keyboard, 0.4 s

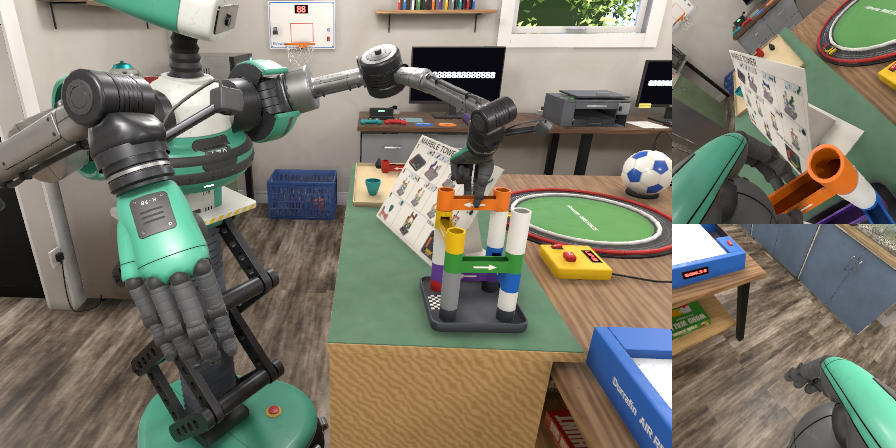R -130 265 419, 15 94 31, 36 24 -90, 96, tips 15 -12 123, 21 106 124, 4 106 125, -13 107 122, -28 104 102. L 300 341 962, 0 100 0, 0 0 -100, 21, tips 15 -27 124, 24 -63 125, 7 -63 125, -10 -43 56, -22 -42 51. Base. Camera 1338, 0 38 92, 100 0 0

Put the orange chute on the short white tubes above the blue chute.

L> f3 thumb -3 24 7 index 2 -13 4 middle 0 -11 4
